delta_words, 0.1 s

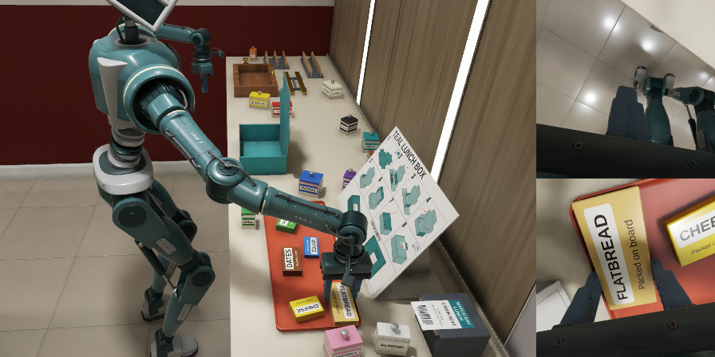R 194 831 733, -2 100 -1, -100 -2 -8, 56. L -241 707 1683, 1 100 0, 40 0 -92, 0. Base. Camera 1678, 1 56 83, 100 -2 0

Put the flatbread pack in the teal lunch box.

R down 2 tipaway 0 close 10 L right 0 B500500500
